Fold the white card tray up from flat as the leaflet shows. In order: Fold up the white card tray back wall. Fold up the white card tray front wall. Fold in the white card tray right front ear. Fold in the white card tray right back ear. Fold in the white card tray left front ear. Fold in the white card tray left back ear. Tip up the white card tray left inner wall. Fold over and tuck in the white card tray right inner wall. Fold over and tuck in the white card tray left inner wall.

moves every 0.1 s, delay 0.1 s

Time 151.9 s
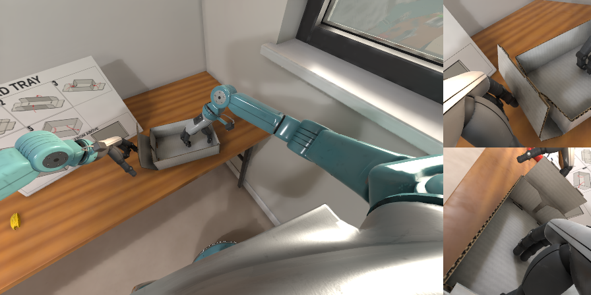C555 R477627348500600500402500480064t515507625i520586625m504587625e558582315 L427616320542590493522482404059t515507624i516410627m506457575e377558237

Rt497502500m499506502 L505500505505513509500t500497500i499495499
Rt499503500i501497501m500500501 L505500506504515509500t500496500
Rt500506499i500495500m500498500 L505500508504516508500t500496501i500495499m500500499
Rm500498500 L505499509503517508500t500489501i500504500m500500497
L505499509502517508500t500481501i501514501e504492514
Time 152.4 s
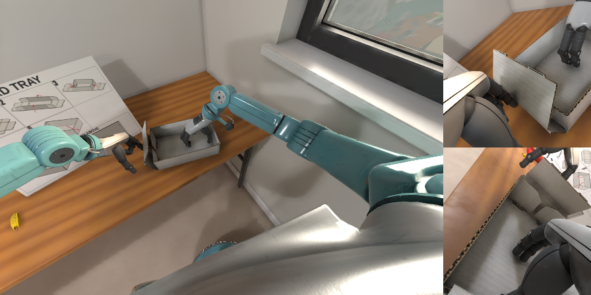C555 R476627348499600500402499480065t516505624i521585625m504585625e558582315 L429615323526596492498492400052t515500625i514408627m506457573e379557241

Rt499507500i500498500 L504500508501517508500t501479500i502517500m500500497
Rt499506501i500499501m500500501 L503500507500514507500t501479498i502519498m500500497
Rt499505501i500500501m500501501 L502500505500511505500t501483497i502516497m500500497
L500500505500510504500t499506500i499494499m500500504
Rt499504500i500501500 L499500505500510504500t499507501i499492500m500500502
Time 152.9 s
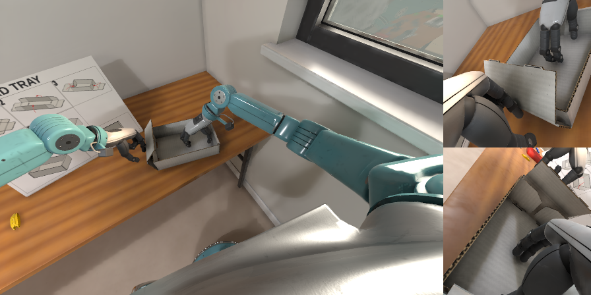C555 R476627348499600500402499480065t516505625i521585626m504585625e557582315 L429614325512599488475492403015t516474624i516432625m506457570e380554246

Rt499503500 L499499505500510504500t499512501i498485500m500500502
L499498505499509504500t500512500i499482499m500500502
L498497505499509504500t500511500i500480499
L499496505499510504500t500500499i500492500
Rt499503500 L500496505498510504500t500500499i501495499
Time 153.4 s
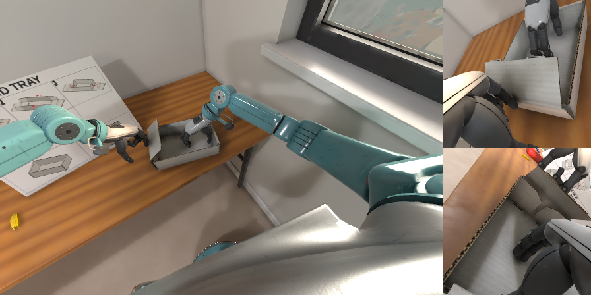C555 R476627348499600500402499480065t516505624i521585625m504585625e558582315 L428612327503599486460489409042t515490624i514410625m506457574e382552250

Rt499502500 L500495506498510504500i501498499
L500496506498510504500i501499500
L501496505498509504500t500499501i501502501
L501496505499509504500t500498501i500504501
Ri500502500 L501497505499510504500t501491500i501511501m500500499
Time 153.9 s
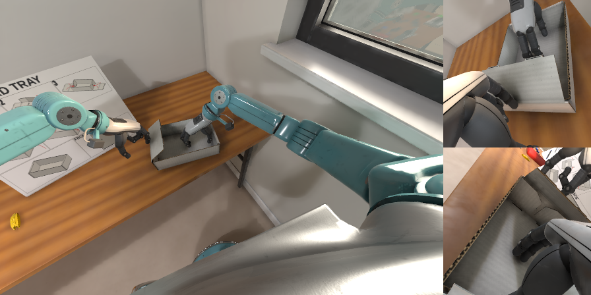C555 R476627348499600500402499480065t516505624i521585625m505585625e558582315 L428609329493598484446483418039t515489624i515413625m506457574e385550255

L502498506498510503500t501482498i501519499m500500497
L503498506498510503500t501479496i502521497
L503497506498509503500t499504500i499498500m500500501
L503498506498509503500i499488502
L504498506498510503500i498485502
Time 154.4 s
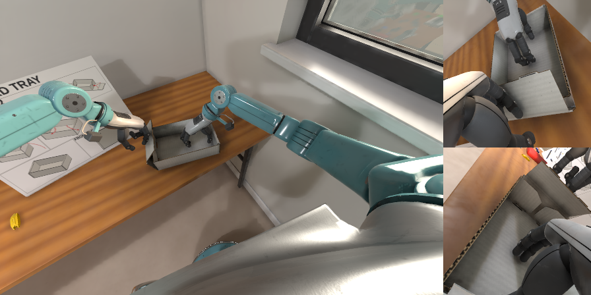C555 R476627348499600500402499480065t516505624i521585625m505585625e558582315 L429607331484597483434477429023t515480624i515427625m506457573e389549260

L504499506498509503500i499490501
L502500505498506502500i499492500
hold
L500502502i500495499
Li500497499
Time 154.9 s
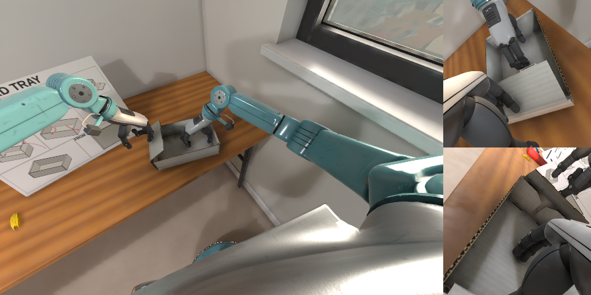C555 R476627348499600500402499480065t516505624i521585625m505585625e558582315 L430607332480596483428474436032t515485624i515419626m506457574e391548263

hold
Li500498500
L502501503499504500500t500498500i500504500
L505501506498511502500t501495500i501505500
L508501509497516503500t501488499i501512499m500500497e517495516
L510501509497517504500t501479496i502519497
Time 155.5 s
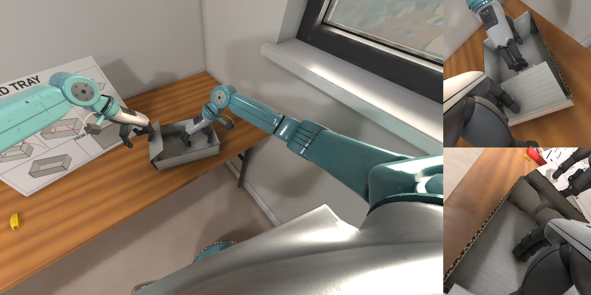C555 R476627348499600500402499480065t516505624i521585625m505585625e558582315 L432607333477596483422471444026t515481624i515425625m506457574e395547267

L510502509498516504500t501480496i502517497m500500497
L510505507498513503500t501481495i502516496m500500497
L510507506499509502500t500493499i500505499m500500497
L510510505499506501500t498515505i497484505m500499503
L509513504i497481505
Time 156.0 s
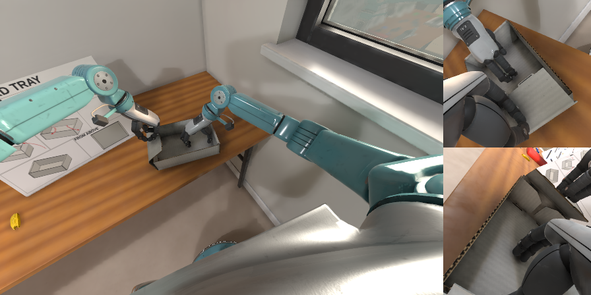C555 R476627348499600500402499480065t516505624i521585625m505585625e557582315 L437608337468594487413466464000t516459620i517445621m506457569e404548273

L507515503t499512503i497482504
L504516502i497487502m500500502
L501515502501500499500i498491501
L499514501502499497500i499496501
L496513500502498494500i500500501m500500501
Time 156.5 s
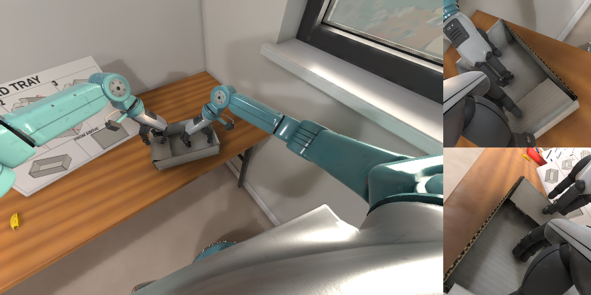C555 R476627348499600500402499480065t516505624i521585625m505585625e557582315 L440614338469594488412467465018t515474625i514425626m506456574e405551273

L494513499503498491500t500497499i501506499
L493512499505498487500t501492498i502512497m500500499
L494509499505498488500t501491498i502512497m500500497
L496505500503498493500
Lt501493499m500500497
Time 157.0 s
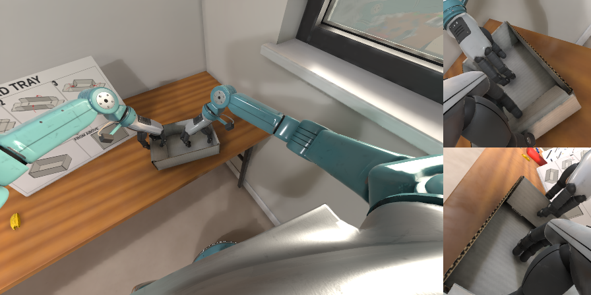C555 R476627348499600500402499480065t516505624i521585625m505585625e558582315 L438619337486599494409485461013t515472624i515432625m507456572e399557267

Lt501492499i501507499m500500497
Lt501491498i501508498m500500497
Lt501490498i501509498m500500497
Lt501489497i501510498
Li501510498m500500497
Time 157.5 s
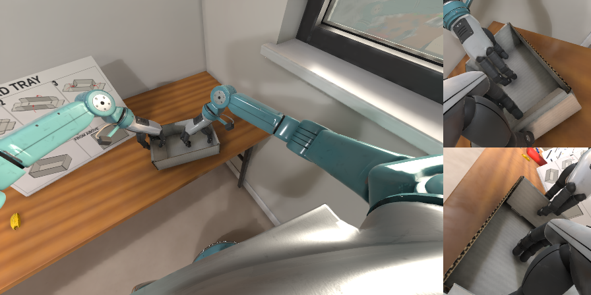C555 R476627348499600500402499480065t516505624i521585625m505585625e557582315 L438619337487599494409486460010t515470624i515434625m507456568e399557267

hold
Lt501493498i501505499m500500497
Lt501495499i500502499m500499498
L502503502499500502500t501497500i500501500m500499499
L506505504497500507500t500499500i500501500m500500501
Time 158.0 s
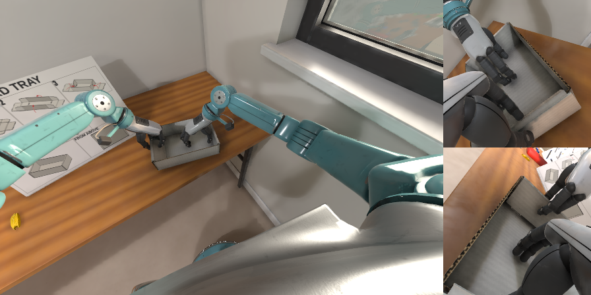C555 R476627348499600500402499480065t516505624i521585625m505585625e558582315 L438619337487599494410486460010t515470624i515435625m507455564e399557267

L508508505495500511500t500500499i501500500
L508509505494500513500t500498499i500499500
L506509504494500512500t501489498i500505499m499501509e521491516
L504507503496500509500t503476494i502515496m499501506
L502506502497500506500t504466489i504523492m500500501
